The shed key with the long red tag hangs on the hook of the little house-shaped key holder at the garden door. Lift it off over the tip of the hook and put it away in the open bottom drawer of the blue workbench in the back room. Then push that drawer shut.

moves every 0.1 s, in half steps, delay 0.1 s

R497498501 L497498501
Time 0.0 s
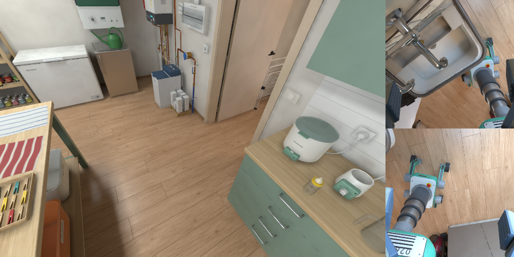C543 R999631572500600500509500400116e999588508 L999624675500600500509500400116e999590677

hold
R501502509503498499500
R506510518507494499500
R511518531510492498500e512504512
R518528540514490497500e512502518
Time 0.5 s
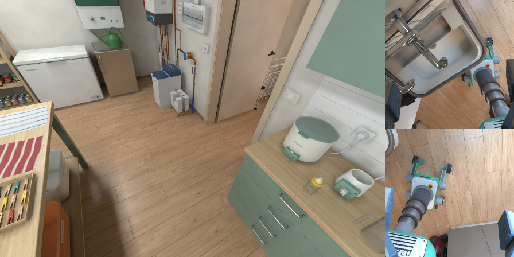C543 R999633575500600504512504401116e999588508 L999625675500600500509500400116e999590677

R522534552519486497500e515504521
R527540561522484494500e522508520
R532546570525482491500e526510522
R536552576529482488500e527512524
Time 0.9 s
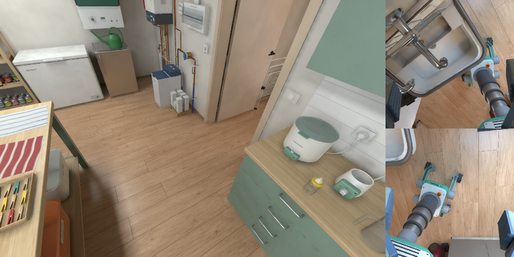C543 R999642587503598519523517404116e999589513 L999625675500600500509500400116e999590677

R538554581532482485500e528514527
R544556581534484482500e530514528
R549556581534486480500e531516530
R553556576534488475500e533518531
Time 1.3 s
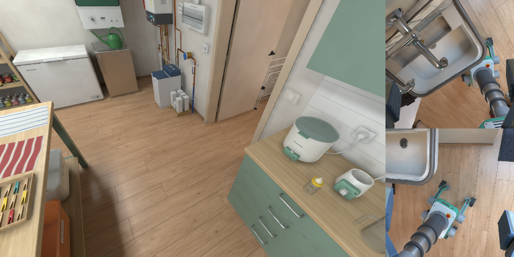C543 R999652601508592537535532412116e999591517 L999625675500600500509500400116e999590677

R557554571534492471500e532522533
R560552564531496467500e532522533
R562550554526498463500e532524533
R563548541523502460500e532524533
